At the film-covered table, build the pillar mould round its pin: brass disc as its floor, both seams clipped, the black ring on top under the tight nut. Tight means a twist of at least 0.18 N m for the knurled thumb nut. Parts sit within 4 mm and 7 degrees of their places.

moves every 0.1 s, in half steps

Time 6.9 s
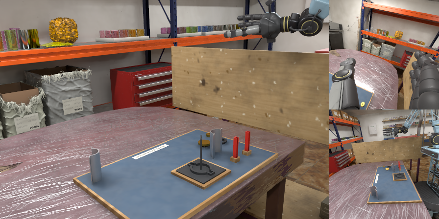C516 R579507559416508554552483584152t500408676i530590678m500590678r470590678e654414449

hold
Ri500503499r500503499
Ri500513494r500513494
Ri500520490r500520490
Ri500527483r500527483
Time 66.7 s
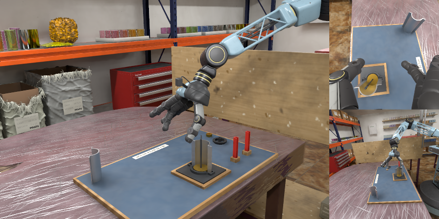C516 R508584476452582470446500584102t500434676i530624657m500560678r470625657e650483514

R396496494509522490500t500509501i500497502m500487500r500499502
R398500495509522490500t500502500i500501499m500501500r500500501
R400502494509524490500t500502500i500504497m500504500
R400506494508524488500i500505496e394498428
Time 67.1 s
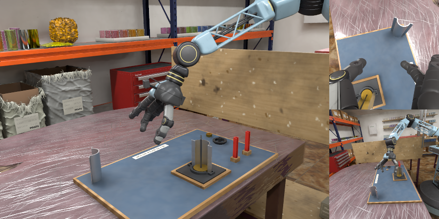C516 R487584475455587481461500592097t500438676i530623658m500558678r470624658e626478500

R398508495508524488500r500501499e394514429
R397512498508524488500e394526428
R396510496506524489500
R402514494506520489500
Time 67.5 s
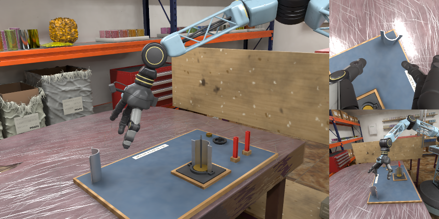C516 R465586475462592491476500597099t500438676i530625657m500560678r470623659e603484486

R410516497505518491500
R414516497505516491500
R423516498503514492500
R429518497504512494500
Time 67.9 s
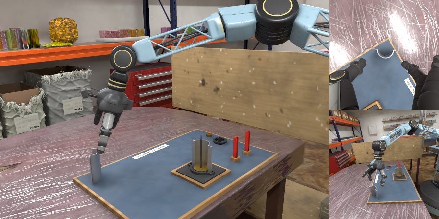C516 R447590474468595496487500599099t500438676i530625657m500560678r470623659e584499471

R445518499503508497500
R461514499502506499500
R477512501
R487508501503502501500
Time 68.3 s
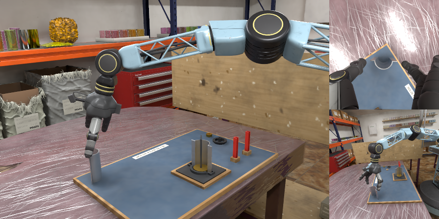C516 R439592474469595498491499600099t500438676i530625657m500560678r470623659e575511461

hold
R498502501
hold
hold
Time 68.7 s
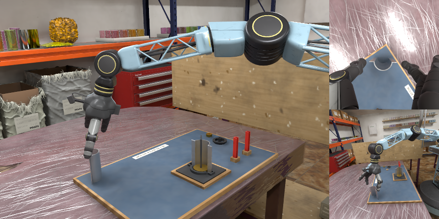C516 R439593474469595498491499600099t500438676i530625657m500560678r470623659e574512460

hold
hold
R502510499
R502522499t500502500m500498500
R502532499t500506500m500495500
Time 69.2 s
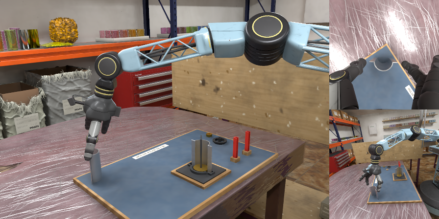C516 R439595474469595498491499600098t500438676i530625657m500560678r470623659e574513460

R502534499t500509500m500491500
R502526499t500510500m500490500
R500516500t500503500i500498502m500492500r500501499
R500508500t500510499i500495505m500480498r500497502
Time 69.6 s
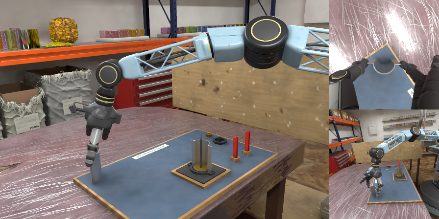C516 R439601474469595499491499600085t500445676i530625657m500553678r470623659e574515460

Rt500519498i500493506m500467495r500494505
Rt500522497i500492507m500466493r500492506
Rt500526496i500492506m500463492r500494504
Rt500524497i500492506m500466493r500496503
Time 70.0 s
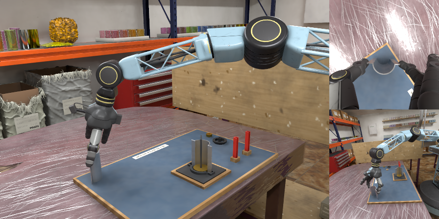C516 R439601474469595499491499600081t500446676i530616665m500551678r470610669e574515461

R502492499500498500500t500522497i500492506m500467494r500499500e500502504
R504482498500496500500t500520498i500492505m500469495r500501499e506494510
R517478499500486500500i500495503m500470495
R533478501500474500500t500519498m500471495r500495503
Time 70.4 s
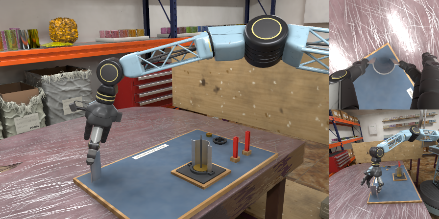C516 R441598473469595497486498599081t500446676i530606671m500551678r470608670e575513463

R549482503499458498500i500496502
R557484502499446498500
R561486500497438499500i500496502r500497502
R561488500497434499500i500496502
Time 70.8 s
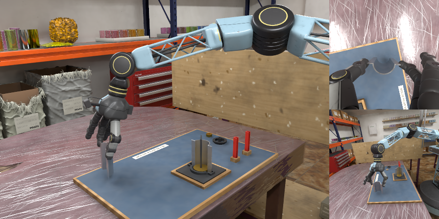C516 R452595473472595487451498587081t500446676i530602673m500551678r470603673e584506475

R559492501499432498500e531510548
R555494501499432498500i500496502m500472495r500500499
R553494502499432498500r500501499
R550494501499432498500i500497501r500499500
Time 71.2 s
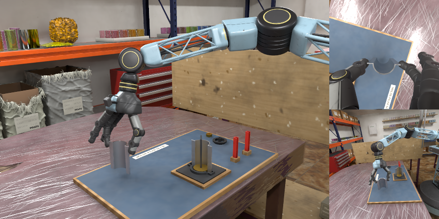C516 R464594473482595475415498552082t500446676i530598675m500551678r470602673e590508483

R548494500499432498500r500496502
R545496498499432498500i500498501e496522506
R545496498499432498500e495522504
R545496498499432498500i500498500r500497501e491518499
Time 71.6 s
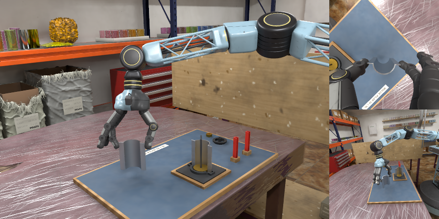C516 R474593473496595470400498504082t500446676i530596676m500551678r470598675e591511486

R543496499499432498500e491510493
R542496497501432497500e490508491
R543496499501432497500t500523497i500501500m500465493r500499500
R544496497501432497500t500525497m500462492
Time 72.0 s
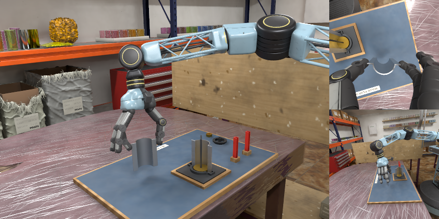C516 R484592472512595473411498455082t500446676i530594676m500551678r470595676e590512485

R545498498501432497500t500526496r500499500
R544498497499432498500m500461491
R545496498500432500500e508490510
R547496498502432499500e514486512
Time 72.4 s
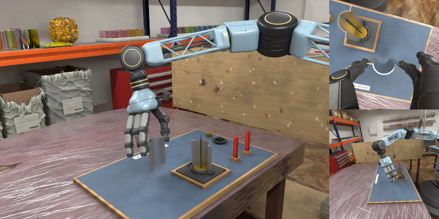C516 R494592472524596482444498417081t500446676i530595676m500551678r470594676e592510487

R548496495502432499500e516482513
R548496495499434498500
R551496498499434498500
R553496497500434500500e529474523
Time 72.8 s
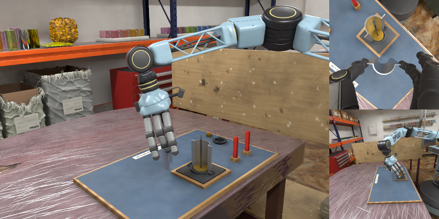C516 R505591472529596496492498400081t500446676i530595676m500551678r470594676e597505490

R557498496500434500500e535474526
R559498497499434498500e539472527
R562498498499436498500e542472528
R560500499500442500500e545474529
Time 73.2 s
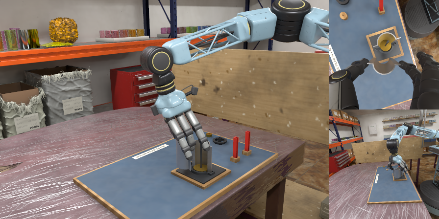C516 R517591471527596511541499409081t500446676i530595676m500551678r470594676e606498496

R552500500500456500500e541478524
R543500499499468498500e532484519
R530502500499480498500e521492513
R518502501499488498500
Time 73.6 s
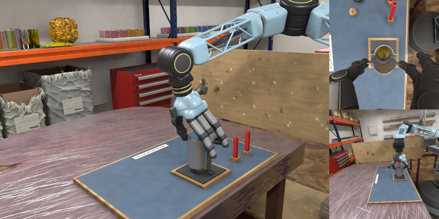C516 R527591471523596518564499423081t500446676i530595676m500551678r470594676e613495501

R509500501500494500500
R504500500500496500500
hold
hold
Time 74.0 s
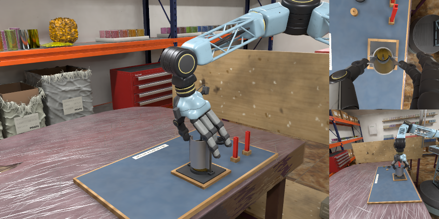C516 R528592471523596519567499425081t500446676i530595676m500551678r470594676e614494501

R500500500
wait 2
R501500502
R502504504501500497500
R502506506502500495500
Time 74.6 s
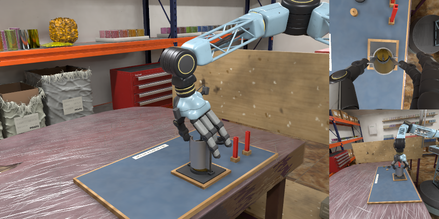C516 R528592472524595519566498425081t500446676i530595676m500551678r470594676e614494501

R502508506504500494500
R502508506504500494500
R502510504
R501510502501498497500
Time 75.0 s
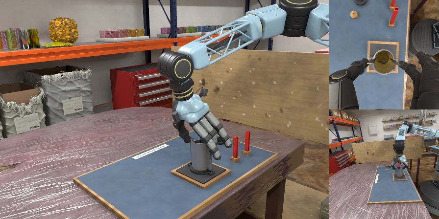C516 R529594473527594521566497425081t500446676i530595676m500551678r470594676e612495500

R502506499
R501502497
R498502501
hold
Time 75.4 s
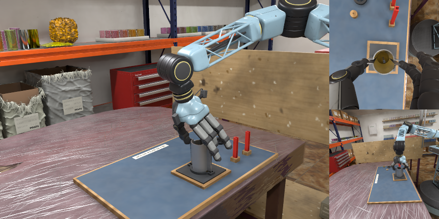C516 R529595473528594521567497426081t500446676i530595676m500551678r470594676e611496500

R499502498
hold
R500502500
R499502503
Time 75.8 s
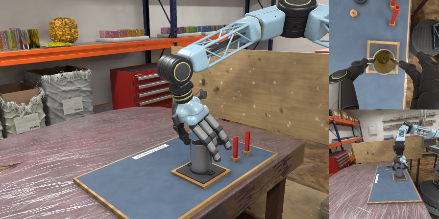C516 R528596473528594521567497426081t500446676i530595676m500551678r470594676e611496499

R500502500
R503502497
R503502501497500503500
R502502506495500504500
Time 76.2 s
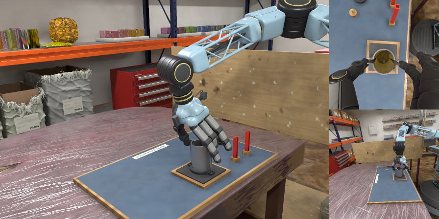C516 R529596473527594521567497426081t500446676i530595676m500551678r470594676e611496500

R505504507495500504500
R506506504495500504500t500517498m500474496e519510518
R506506504496500506500t500504500m500494500
R504504505496500506500t500499500m500500501
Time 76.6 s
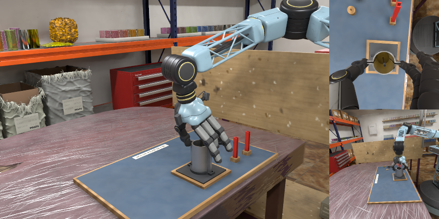C516 R530597474524596518567497426082t500446676i530595676m500551678r470594676e615498503

Rm500501500
Rt500499500
hold
Rt500495501i500502499m500503500r500502499
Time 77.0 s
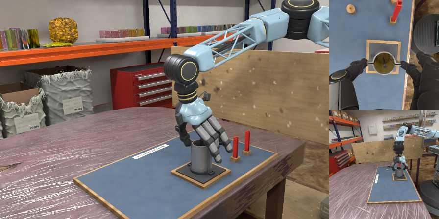C516 R530598474522596517567497426087t500444676i530595676m500554678r470594676e616498504

Rt500485501i500513493m500510500r500513493
Rt500479500i500517491m500518500r500517491
R502498499i500516490m500514500r500521487
Ri500516489r500517489
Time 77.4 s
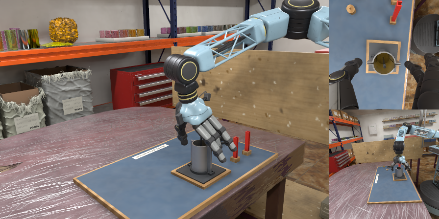C516 R530598474522596517567497426122t500425677i530612667m500570678r470615665e616498504

R500494500t500500499i500514489m500496500r500513490
R500484500t500506499m500496500
R503472501500502500500t500510500m500494500
R509468507500506500500t500511500m500493500
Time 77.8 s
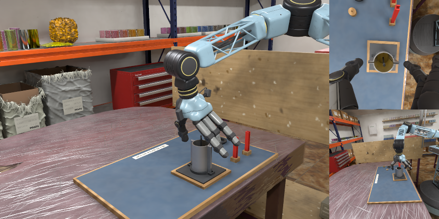C516 R530594474522596517566497425111t500430676i530624657m500565678r470620661e617496504

R520474516499512503500t500510500m500490500
R538482528498524505500m500489500e548486526
R558490539498538505500t500506500m500489500e568488537
R571498550496556506500t500507500m500489499e585488542
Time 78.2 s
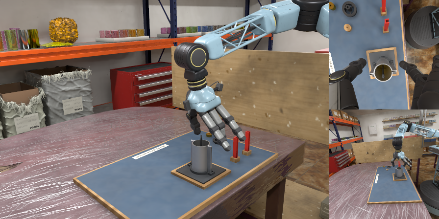C516 R540590481522597511548499412090t500439676i530624657m500552678r470620661e627492508

R578502556494568507500t500508500m500489494e598484541
R581506559493576505500t500509500m500489489e601486538
R581508557494580502500t500508500m500489485e601488533
R580510555493582499500t500509497m500490488e597492529
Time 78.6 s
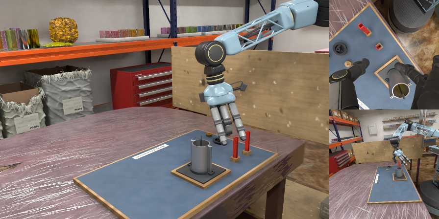C516 R557592492520598495492496400064t500448676i530624657m500536664r470620661e648488516

R580512555491580495500t500510492m500491493e593492524
R578514556492576492500t500511487m500491498e586494518
R574516553494566492500t500510484m500494499e577496513
R567516546494552492500t500510489m500495500e565500510
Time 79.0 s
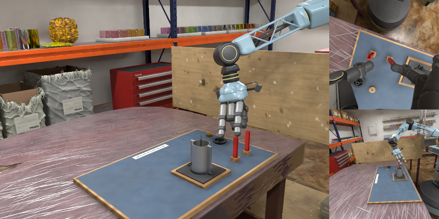C516 R574595503518596480442493419040t500463661i530624657m500527660r470620661e667487520

R553514538495538493500t500508494m500496500e551500507
R537512526496524495500t500506499e533502506
R525510518498514496500t500505500e519504503
R513508510498506496500t500505501
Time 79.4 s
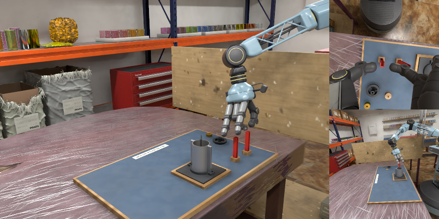C516 R581598509517595474429493430030t500470657i530624657m500523660r470620661e675487522

R506506504499502498500t500503500m500499499
Rt500503499i500498502m500496498r500503497
Rt500501500i500501500m500500501r500505496
Rm500499500
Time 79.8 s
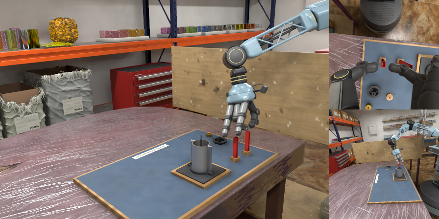C516 R581598509517595474429494430025t500473657i530625657m500522660r470621661e676488522

Rt500501501m500502501
Rt500502500
hold
R500502500t500501500
R500512500
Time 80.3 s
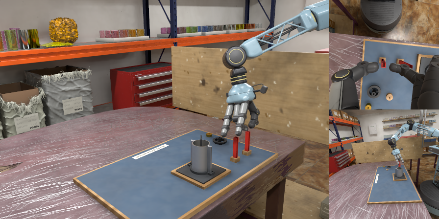C516 R581598509517595474429494430025t500474658i530624658m500523660r470623659e676488522

R498522501500502500500t500502500i500501499m500497500
R498530501t500505500m500495500
R500530500m500495500
R499524498t500504500m500495500
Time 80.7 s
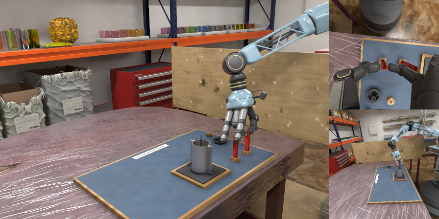C516 R581605509517595474428494431017t500478658i530623659m500518660r470623659e674490523

R499516498t500503500m500495500
Rt500503500m500495500
Rt500504500m500495500
Rt500500499m500498499
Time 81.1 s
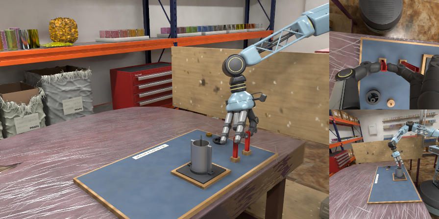C516 R581606509517595474428494431010t500481658i530623659m500514661r470623659e674491523

Rt500505496i500499501m500490494r500499501
R501496502t500510493i500495504m500482488r500495504
R501484502t500513493i500492507m500480487r500492507e504498500
R499472498500502500500i500492507r500492506e507490497
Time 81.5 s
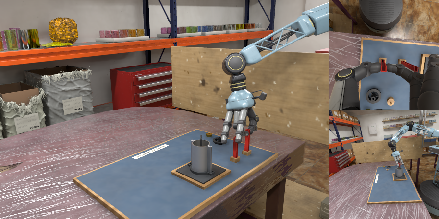C516 R581604509517595474428494431007t500482657i530617664m500512659r470617664e674491523

R500468494500506500500t500513493i500492506m500480488r500492506e506482493
R496466484500514500500i500493505r500492506e507476491
R490468472499528498500r500492505e506472489
R486470461499542498500e509466485
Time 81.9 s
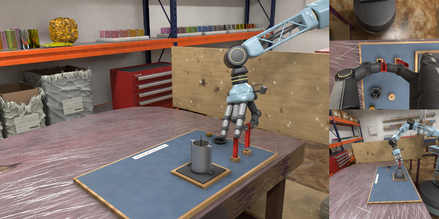C516 R580597504513595472418494443007t500482657i530607671m500513659r470607671e676486521

R481470449498556501500e514460481
R482470447498564501500i500502499r500496502e519452477
R482472447498568501500r500494503e519448473
R481476449498570501500e515444468
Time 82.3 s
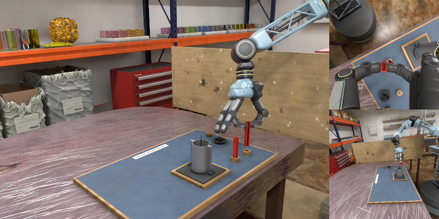C516 R575591493499595469401494487007t500482657i530608671m500513659r470601674e679475516

R480480452498570501500r500495502e511440465
R481482454496570502500r500496502
R481484454496568502500r500496502
R481486454499568503500
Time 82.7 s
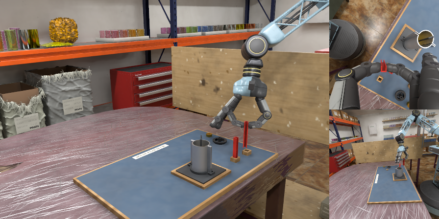C516 R570587483483594472408495538007t500482657i530608670m500513659r470596676e679461506

R479488455499570503500
R479488455499568503500
R478490457498566501500e458422409
R476492458498564501500e448428402
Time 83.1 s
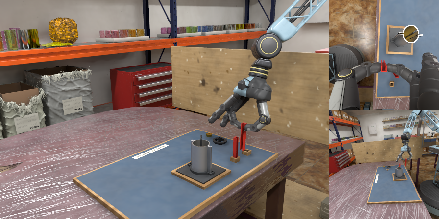C516 R565585474471594483438495578007t500482657i530608670m500513659r470595676e671443489

R476494464501558502500e445438406
R478496468501552502500e447450416
R481498471501546502500e452462427
R484500477500536500500e460474441
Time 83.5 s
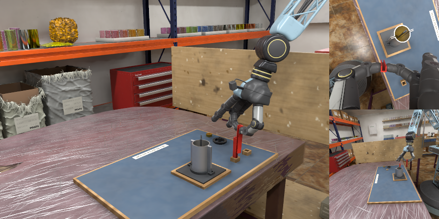C516 R560585468466594496471494596007t500482657i530608670m500513659r470595676e660432470

R486502482500526500500e464482450
R486502487500524500500e464484450
R486502487501524502500e462484446
R487502486501524502500
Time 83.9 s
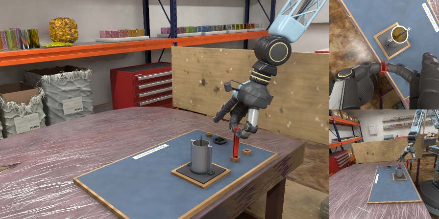C516 R557585465465594502490494599007t500482657i530608670m500513659r470595676e652429460

R486504487500522500500
R485504491502522499500
R485506491502522499500
R487506490500520500500
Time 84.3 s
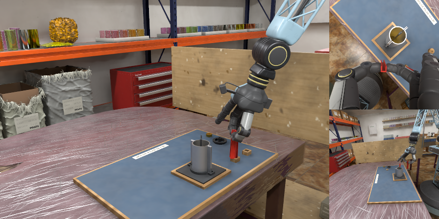C516 R554587462466594507506494600007t500482657i530608670m500513659r470595676e643427449

R486506493500520500500
R486508493503520501500
R484508492503520501500
R485510495500522500500
